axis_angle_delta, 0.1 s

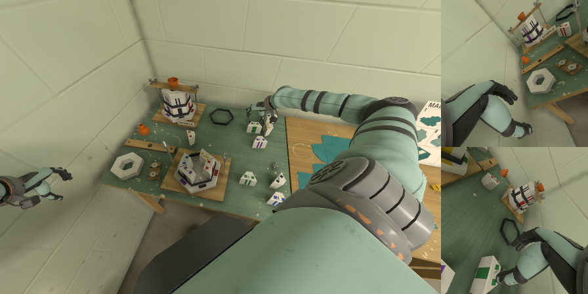R 469 -512 142, 11 -22 -97, 90 43 0, 55, tips 13 5 105, 18 73 106, 4 73 105. L 487 259 192, 0 0 -100, -94 34 0, 50, tips 13 -8 105, 17 -71 106, 4 -71 105. Base. Head -33 50. Camera 91 -42 644, 49 -35 -80, -54 -84 4

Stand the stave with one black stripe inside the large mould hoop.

right position: 1.0 -6.0 -0.8; rotation: -0.19 -0.06 -0.98 14.2; gripper: 5.6; thumb: 0.0 0.0 0.0; index: 0.0 0.0 0.0; middle: 0.0 0.0 0.0
left position: 0.0 0.0 0.0; gripper: 5.1; thumb: 0.0 0.1 0.0; index: 0.0 0.0 0.0; middle: 0.0 0.0 0.0
